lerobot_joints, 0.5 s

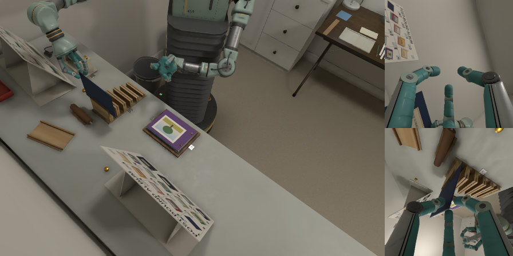R joints 74 75 -65 75 -95 92 8, 518 -491 208, 35 47 -81, -79 61 1, 21, tips 0 -17 146, 17 10 146, -17 10 146. L joints 48 -4 -95 91 69 107 87, 486 -155 249, 81 -15 57, -40 56 72, 39, tips 0 28 147, 24 -14 146, -24 -14 146. Torso joints 362. Base. Camera 1270 -103 968, -56 9 -82, -2 99 12
{"right_j1.pos": 74.0, "right_j2.pos": 75.4, "right_j3.pos": -64.8, "right_j4.pos": 75.5, "right_j5.pos": -94.5, "right_j6.pos": 92.4, "right_j7.pos": 7.5, "right_grip.pos": 15, "right_thumb_x.pos": 0.0, "right_thumb_y.pos": -16.7, "right_thumb_z.pos": 146.4, "right_index_x.pos": 16.9, "right_index_y.pos": 9.7, "right_index_z.pos": 146.2, "right_middle_x.pos": -16.8, "right_middle_y.pos": 9.5, "right_middle_z.pos": 146.1, "left_j1.pos": 47.6, "left_j2.pos": -4.2, "left_j3.pos": -95.4, "left_j4.pos": 91.0, "left_j5.pos": 68.9, "left_j6.pos": 106.7, "left_j7.pos": 86.9, "left_grip.pos": 28, "left_thumb_x.pos": 0.0, "left_thumb_y.pos": 27.9, "left_thumb_z.pos": 146.6, "left_index_x.pos": 23.9, "left_index_y.pos": -13.7, "left_index_z.pos": 146.1, "left_middle_x.pos": -23.7, "left_middle_y.pos": -13.9, "left_middle_z.pos": 146.3, "t1.pos": 361.9, "forward.pos": 0.0, "left.pos": 0.0, "turn_left.pos": 0.0}

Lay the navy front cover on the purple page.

{"right_j1.pos": 73.7, "right_j2.pos": 75.3, "right_j3.pos": -64.8, "right_j4.pos": 75.6, "right_j5.pos": -94.4, "right_j6.pos": 91.8, "right_j7.pos": 7.9, "right_grip.pos": 4, "right_thumb_x.pos": 0.0, "right_thumb_y.pos": -7.6, "right_thumb_z.pos": 146.5, "right_index_x.pos": 10.8, "right_index_y.pos": 6.6, "right_index_z.pos": 146.3, "right_middle_x.pos": -10.8, "right_middle_y.pos": 6.3, "right_middle_z.pos": 146.1, "left_j1.pos": 47.6, "left_j2.pos": -4.2, "left_j3.pos": -95.4, "left_j4.pos": 91.0, "left_j5.pos": 68.9, "left_j6.pos": 106.7, "left_j7.pos": 86.9, "left_grip.pos": 28, "left_thumb_x.pos": 0.0, "left_thumb_y.pos": 27.7, "left_thumb_z.pos": 146.6, "left_index_x.pos": 24.0, "left_index_y.pos": -13.6, "left_index_z.pos": 146.2, "left_middle_x.pos": -23.8, "left_middle_y.pos": -14.1, "left_middle_z.pos": 146.2, "t1.pos": 361.9, "forward.pos": -0.2, "left.pos": 0.1, "turn_left.pos": 0.0}
